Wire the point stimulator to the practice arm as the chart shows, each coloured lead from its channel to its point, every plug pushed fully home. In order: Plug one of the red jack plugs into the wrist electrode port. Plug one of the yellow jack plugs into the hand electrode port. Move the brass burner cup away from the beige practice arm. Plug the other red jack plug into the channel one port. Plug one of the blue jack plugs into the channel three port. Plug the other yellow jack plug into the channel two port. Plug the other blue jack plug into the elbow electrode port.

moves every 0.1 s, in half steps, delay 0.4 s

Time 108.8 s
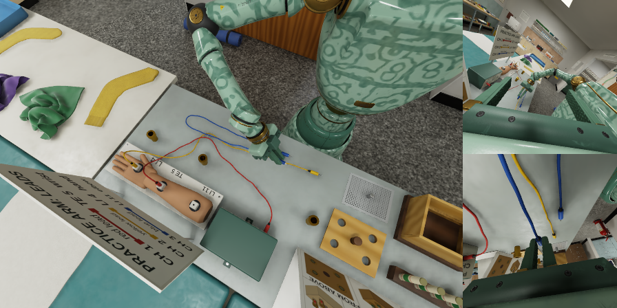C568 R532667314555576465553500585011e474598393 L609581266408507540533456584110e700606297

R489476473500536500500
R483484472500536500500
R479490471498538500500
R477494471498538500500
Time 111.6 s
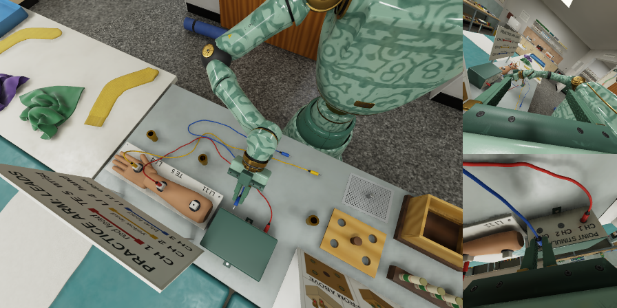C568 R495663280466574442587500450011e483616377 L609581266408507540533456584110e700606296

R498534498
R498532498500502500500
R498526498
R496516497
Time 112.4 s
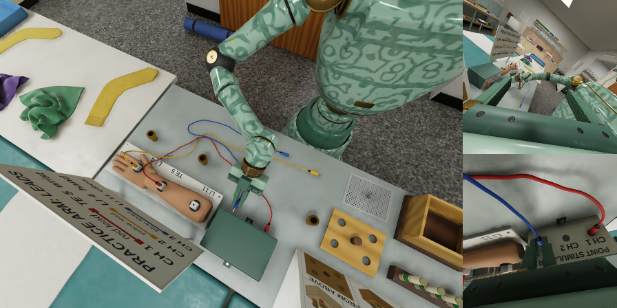C568 R494673279466574442586500449011e485620376 L609581266408507540533456584110e700606296

R494498489
hold
R497498495
hold
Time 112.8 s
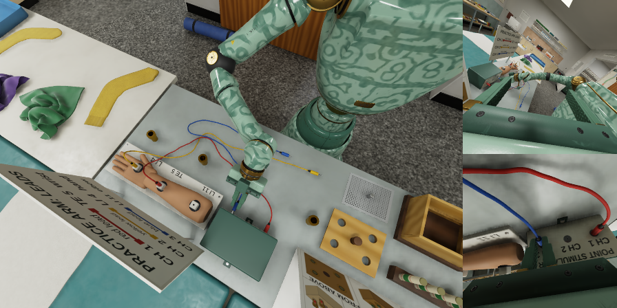C568 R493674277466574442586500449011e486620375 L609581266408507540533456584110e700605297

hold
R494498491
R491498486
R489498484
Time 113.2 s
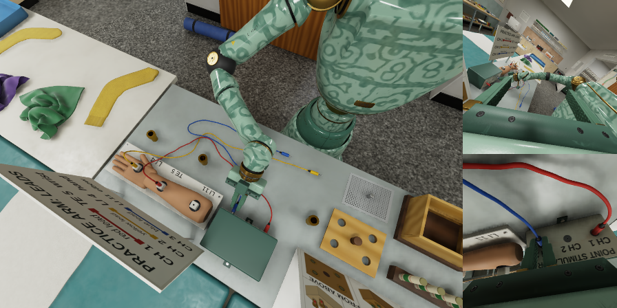C568 R493674276466575443586500449011e486620374 L609581266408507540533456584110e700605297

R488498479
R487498481
hold
hold
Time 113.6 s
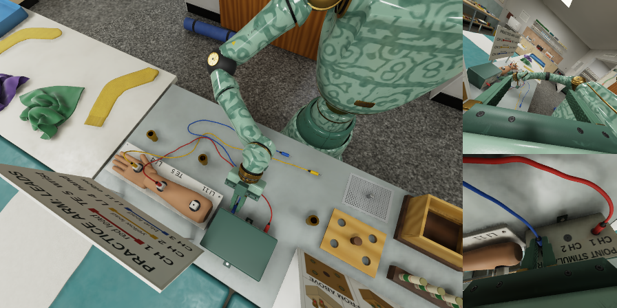C568 R492674275467575443586500449011e486620373 L609581266408507540533456584110e700605297

hold
R496498497
R501498506
hold
hold
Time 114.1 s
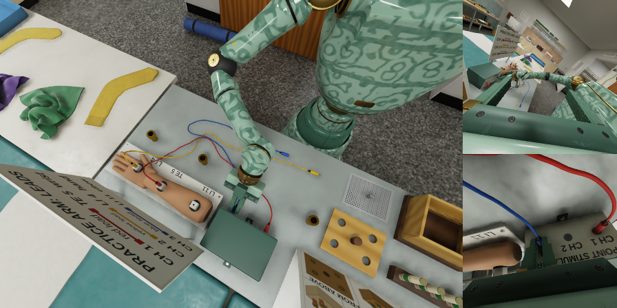C568 R492674274467575443586500449011e487620372 L609581266408507540533456584110e700605297

hold
hold
R503498507500500500521
hold
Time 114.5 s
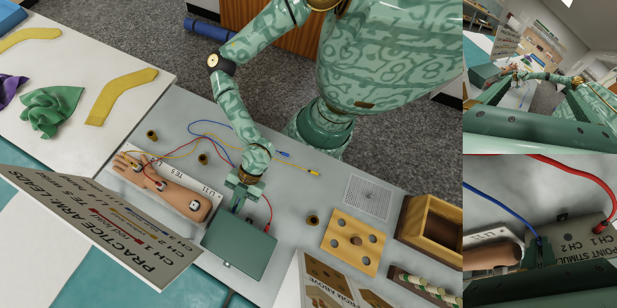C568 R492674274466574442586500449011e486620373 L609581265408507540533456584110e700605296

R501496504
hold
hold
hold
hold
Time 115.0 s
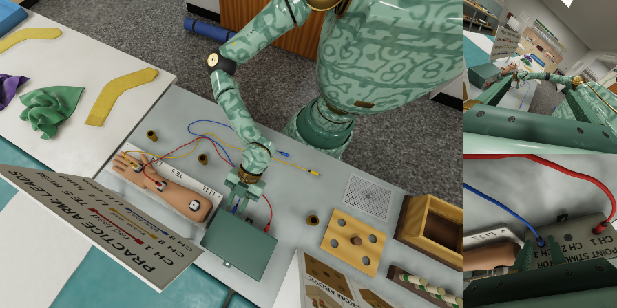C568 R492674275466574442586500449032e486620373 L609581266408507540533456584110e700605296

R504488509
R509474516
R519458528500496500500
R527448536500490500500
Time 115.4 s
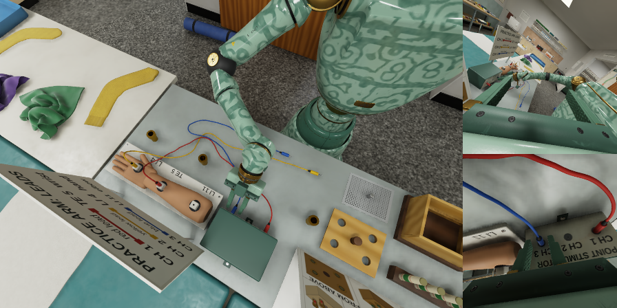C568 R492673275466574442586500449032e486620373 L609581266408507540533456584110e700605297

R536454534502478500500
R543468527502468500500
R545480521500464500500
R545488519500464500500
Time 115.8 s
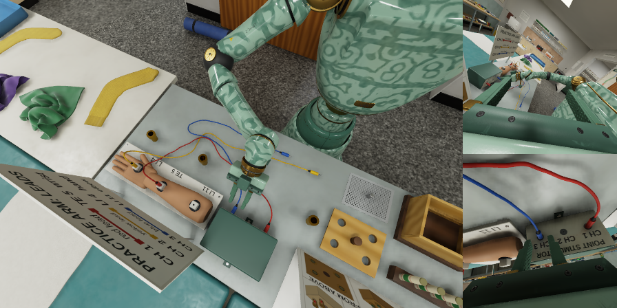C568 R495667279467574441587500451032e484618376 L609581266408507540533456584110e700605297

R545492519500462500500
R545492519500462500500
R547494520500464498500
R549496520500464500500
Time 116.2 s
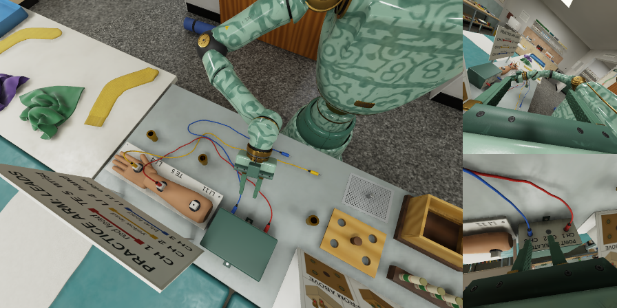C568 R504660284481574436596501472032e480612381 L609581266408507540533456584110e700605297

R549498522500462500500
R549498522500462500500
R549496522500464500500
R548498524500464500500
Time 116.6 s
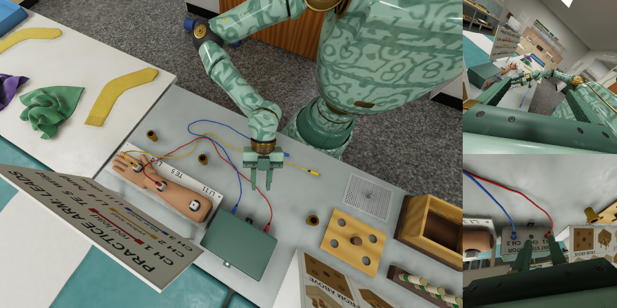C568 R514659288499575433600500499032e477607385 L609581266408507540533456584110e700605297

R548498524500462500500
R548500524500462500500
R548500524500464500500
R548500524500462500500
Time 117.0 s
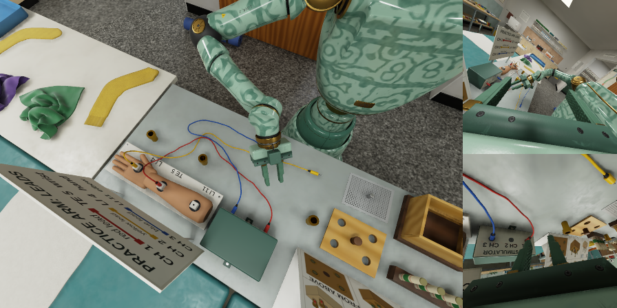C568 R524659293517575436596500526032e476604387 L609581266408507540533456584110e700605297

R548500526500462500500
R546500526500464500500
R546502526500464500500
R546504526500462500500
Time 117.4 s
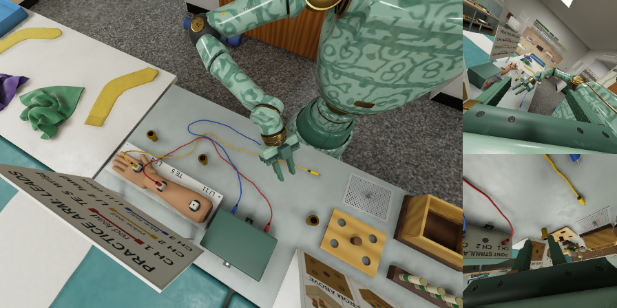C568 R535659297534575443585500552032e476603386 L609581266408507540533456584110e700605297

R547508528502462500500
R546508526500464502500
R547514528500464502500
R546524526500464500500
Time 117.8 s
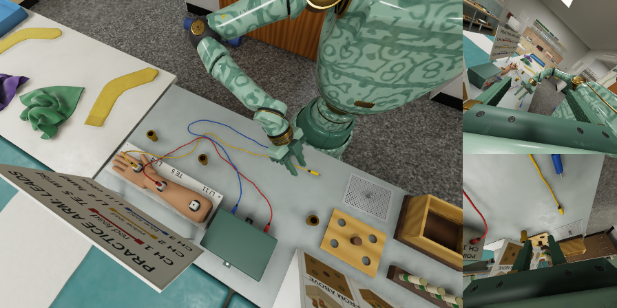C568 R545660303548575455568500573032e476603384 L609581266408507540533456584110e700605297

R541540519500472500500
R534554511500480500500
R524550505
R512536500
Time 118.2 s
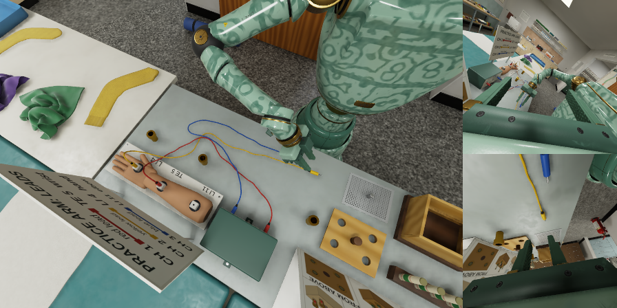C568 R555662308558575470545500589032e478606379 L609581266408507540533456584110e700605297

R504520499500500500500
hold
hold
hold
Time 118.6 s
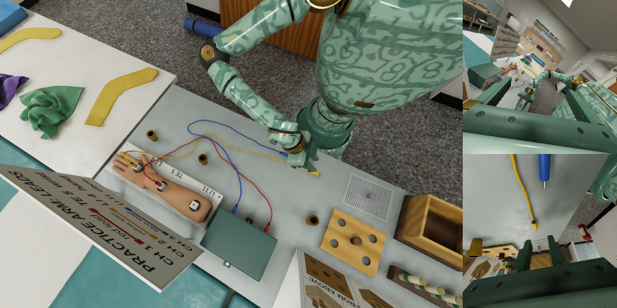C568 R562673310562575478534500594032e482613375 L609581266408507540533456584110e700605297

hold
R503508496500502500500
R506520493500506500500
R508528491500508500500
R508530491500508500500
R506530491500508500500
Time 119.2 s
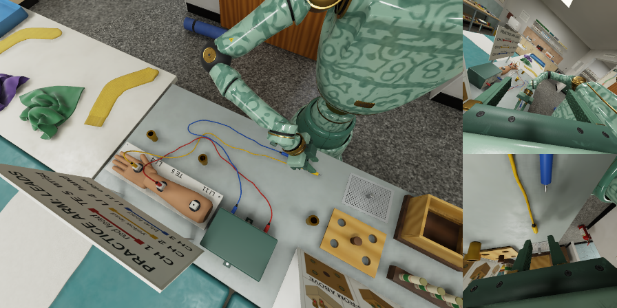C568 R562675310562575478534500594032e483615375 L609581266408507540533456584110e700605297

R506524493
R503512496
R502504500500502500500
hold
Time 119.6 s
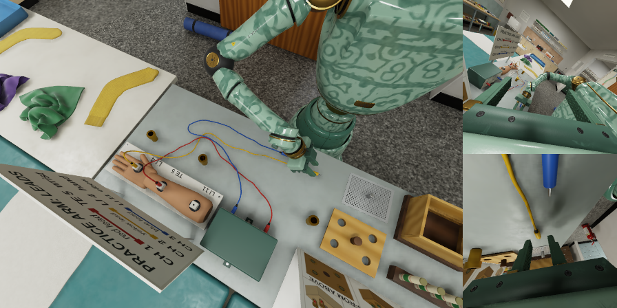C568 R563680308561575475538500592032e485618374 L609581266408507540533456584110e700605297

R500498500500500500468
R500498500
hold
hold
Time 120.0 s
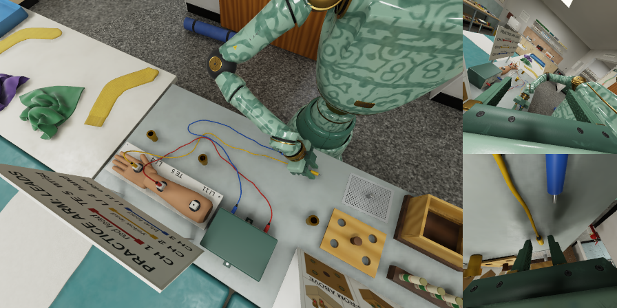C568 R564684307560575474541500591032e486620374 L609581266408507540533456584110e700605297

hold
hold
R496486501
R494468501500504500500
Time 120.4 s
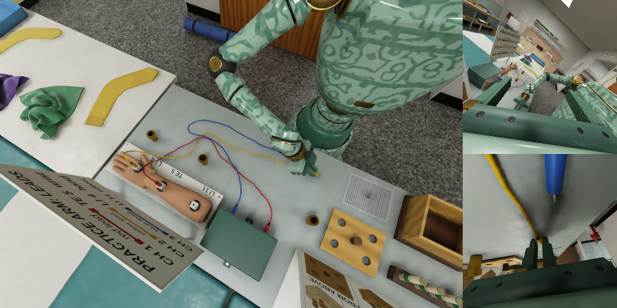C568 R564684307560575474541500591011e486620373 L609581266408507540533456584110e700605297

R486444497500508500500
R479428494500514500500
R472418488500524500500
R467420483500530500500
R466432477500534500500
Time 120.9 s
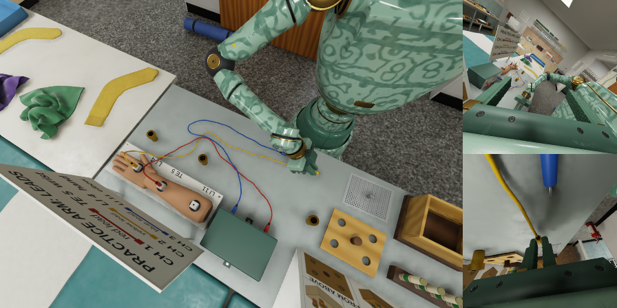C568 R563679307560575472543499590011e485619374 L609581266408507540533456584110e700605297

R464448474500536498500
R463462472498536498500
R462472474498536500500
R462478474500538500500e495490503
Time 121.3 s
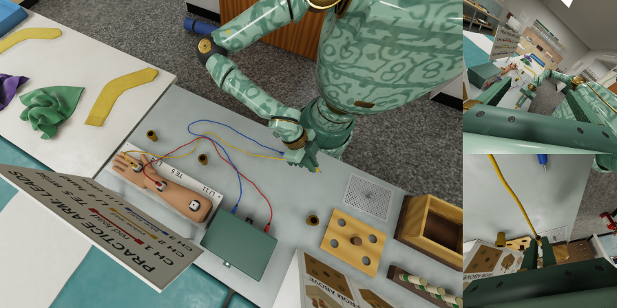C568 R556662304553576461559500581011e480611377 L609581266408507540533456584110e700605297

R460484474500538500500
R459490471500536500500
R458494473500536500500
R458494473500536500500
